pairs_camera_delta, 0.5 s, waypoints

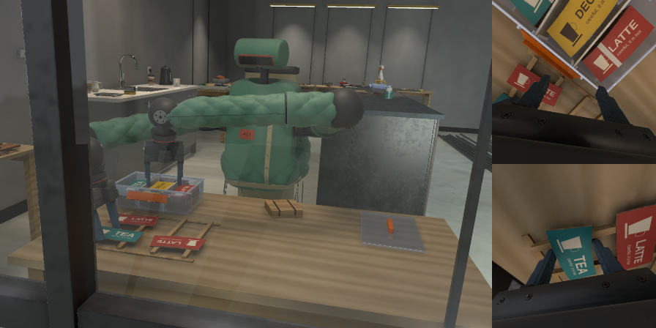R -362 173 1084, 21 96 18, 25 -23 94, 65. L -244 53 1229, -7 93 36, 97 -2 25, 79. Base. Camera 1271, 4 -97 -25

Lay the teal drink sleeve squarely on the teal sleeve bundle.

R: position x=+1 y=-39 z=+12 rotation rx=+0.6 ry=-7.5 rz=-0.2 grip=-4 | L: position x=+52 y=+63 z=-113 rotation rx=+5.4 ry=-39.8 rz=-7.4 | base forward=+0 left=+0 turn_left=+0.0
